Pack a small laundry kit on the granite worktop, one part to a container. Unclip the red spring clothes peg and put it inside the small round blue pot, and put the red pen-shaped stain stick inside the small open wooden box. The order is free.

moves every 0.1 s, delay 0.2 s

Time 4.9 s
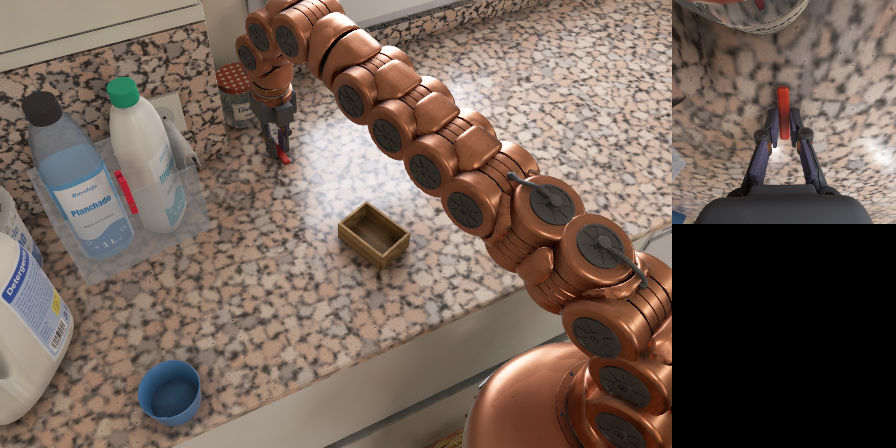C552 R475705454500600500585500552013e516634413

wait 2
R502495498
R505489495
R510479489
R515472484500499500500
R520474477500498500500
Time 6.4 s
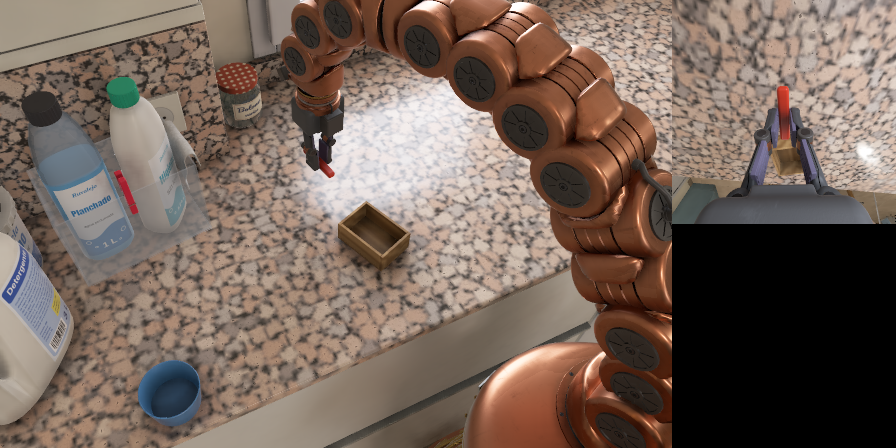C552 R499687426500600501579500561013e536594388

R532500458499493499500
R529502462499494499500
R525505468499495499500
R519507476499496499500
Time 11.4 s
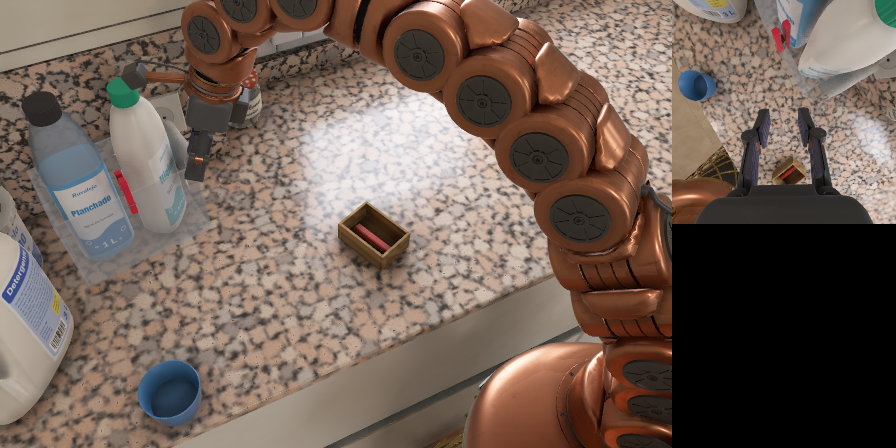C552 R449651396466594496487500599036e521587371

R467495498504490506500
R479499499503494505500
R489502498501497503500
R495503499
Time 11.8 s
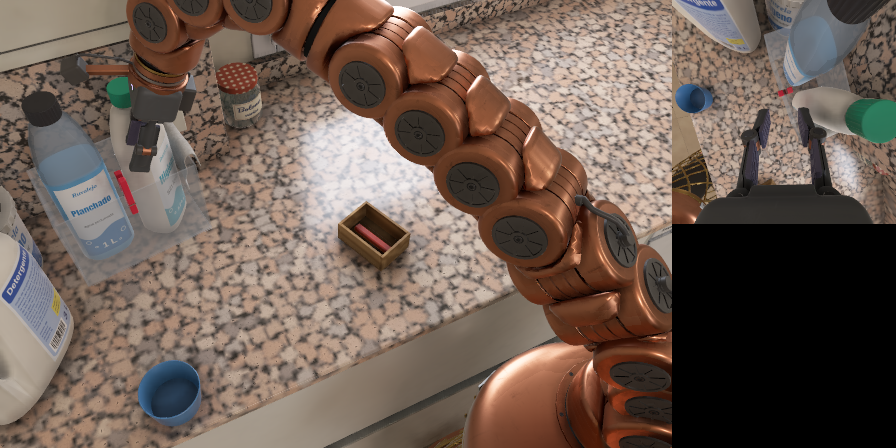C552 R433647395459591496470491595036e512595371

R497502500500499501500
hold
hold
hold
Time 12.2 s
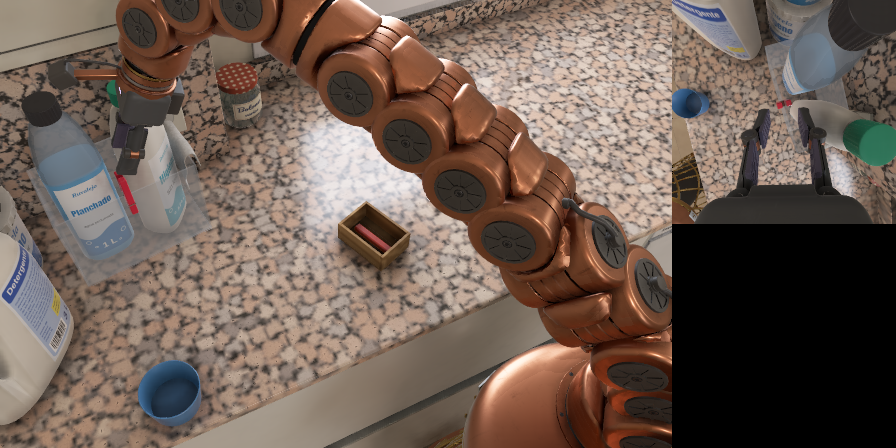C552 R431648394457590495468490594036e511596371

R499503500
R497508501
R494515501500499500500
R493520501500498500500
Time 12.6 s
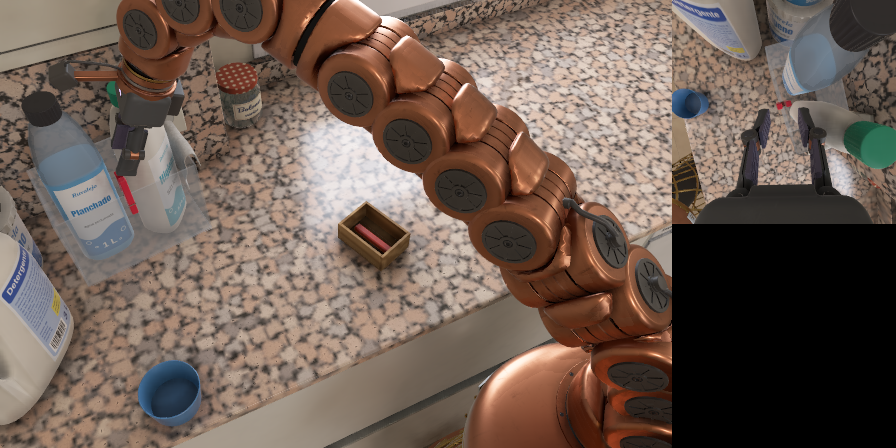C552 R430650394457590495468490594036e511596372

R493521500
R494518499
R496513499
R498508500
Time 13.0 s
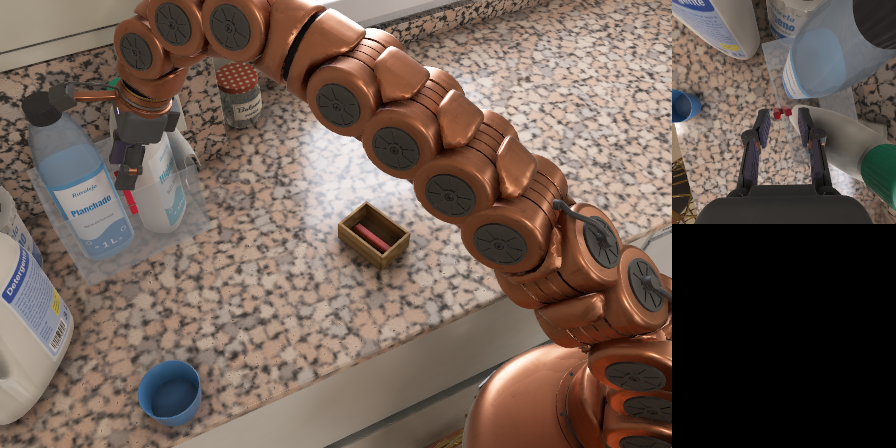C552 R427658395457590494466490594036e508601372

R499503500
R500501500
R500500500501500500476
R501500500
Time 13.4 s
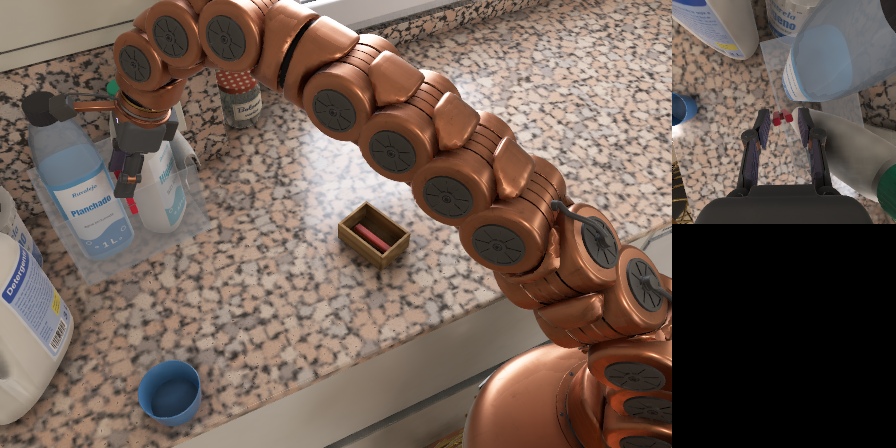C552 R427660394457590494466490594036e507602372

hold
hold
hold
hold
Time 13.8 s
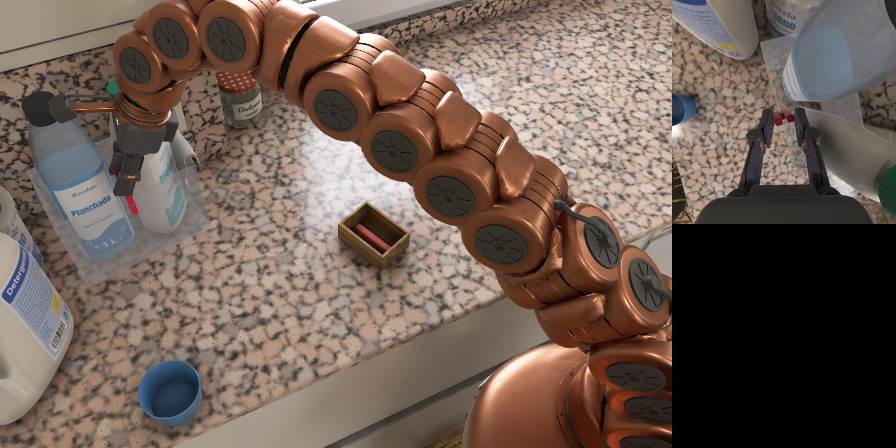C552 R427660394457590495466489594024e507601372

hold
hold
hold
R500500501500500500490
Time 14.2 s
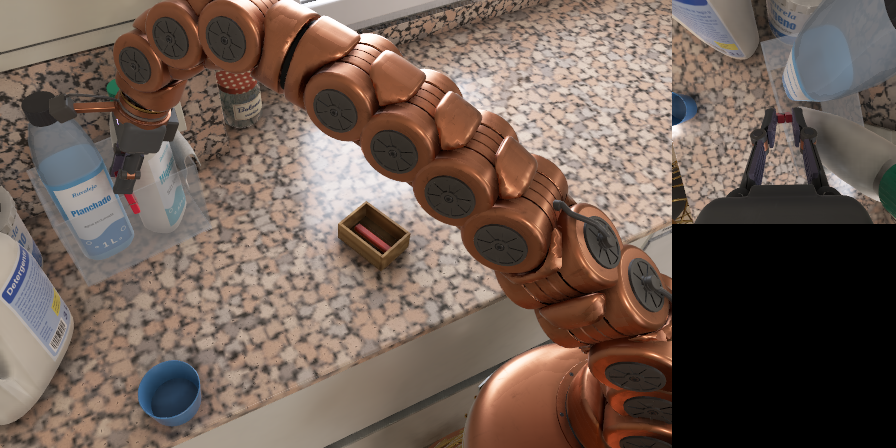C552 R427660394457590495466490594020e507601372

hold
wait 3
R500495500
R500488500
R500476500
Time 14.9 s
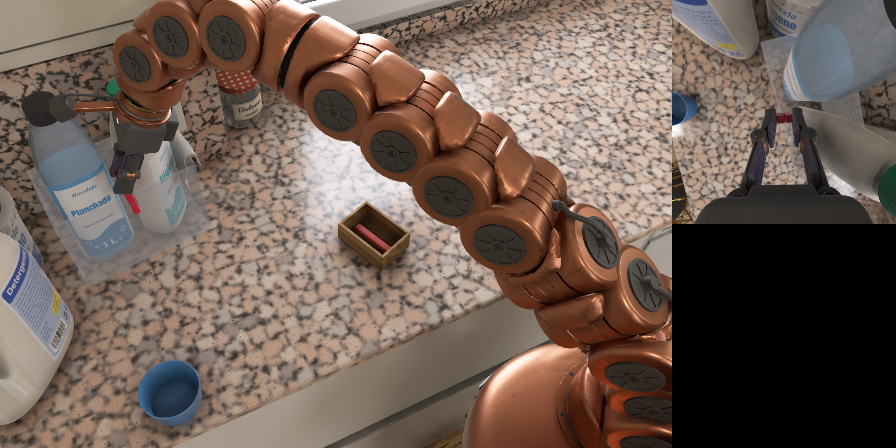C552 R427660394457590494466490594020e507601372

R500468497
R504478480502498495500
R508496462504495490500
R510509451505494487500
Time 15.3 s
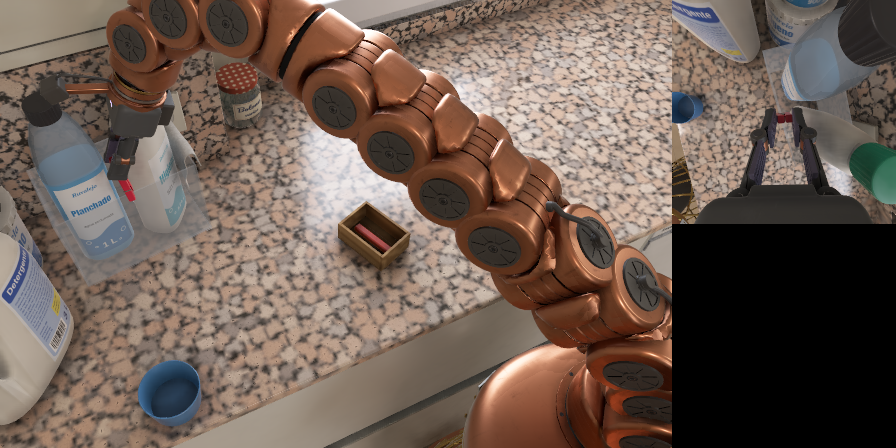C552 R427649393457590495466489593020e507599370

R510515450505495487500
R510518450504495487500
R511520451504494487500
R511521452504494487500
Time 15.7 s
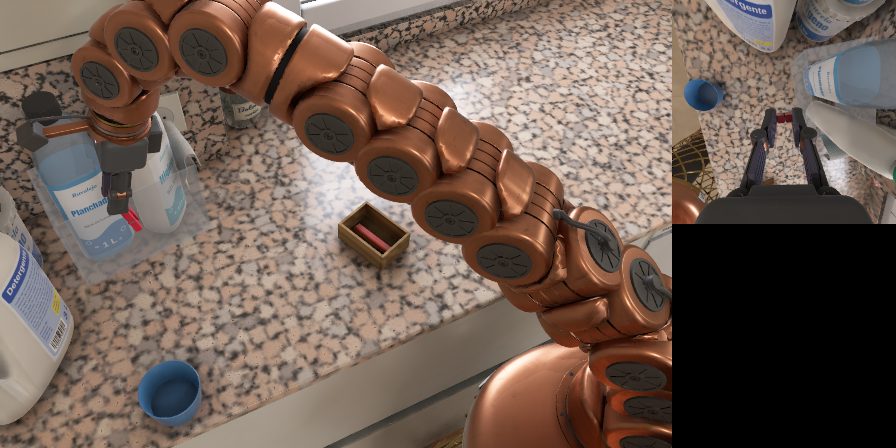C552 R431654373474597500457489590020e503596355

R510520452504495488500
R509521453503495488500
R510521453503494487500
R509522455503495488500
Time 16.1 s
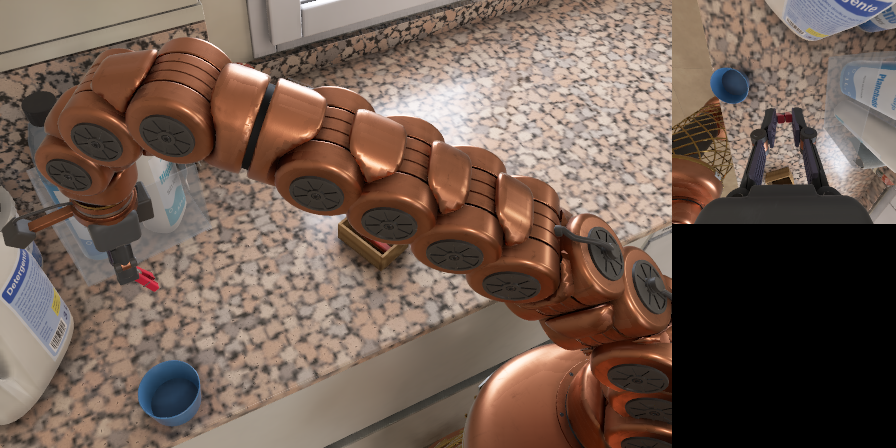C552 R435663352491600504449492585020e498599340

R508523460502496489500e483520472
R507522468501496491500e486517476
R505517476501497493500e491515482
R503512487e494510490
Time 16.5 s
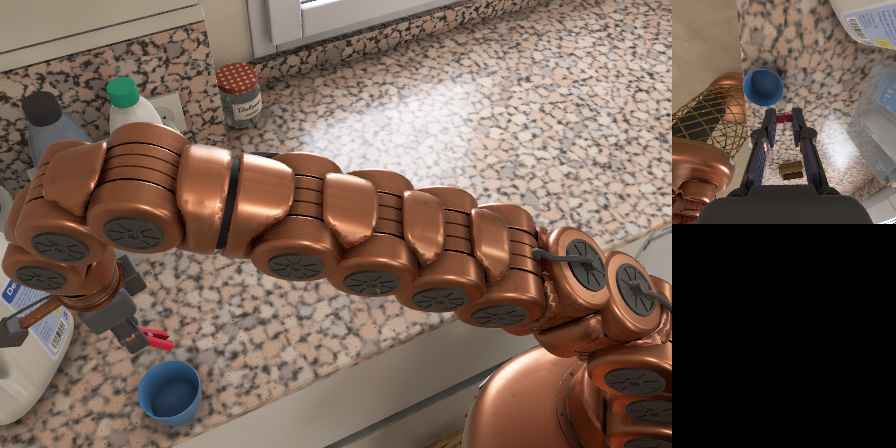C552 R439672334507599508442498581020e492607328

R501508494500499498500e498506496
R501505498
hold
R500501500
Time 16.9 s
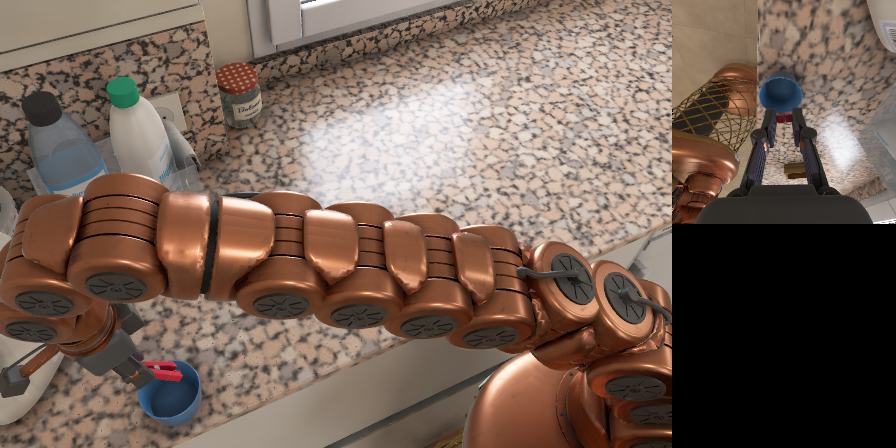C552 R440677329512599510440500580020e490610325

hold
hold
R501500500
hold
R500504499
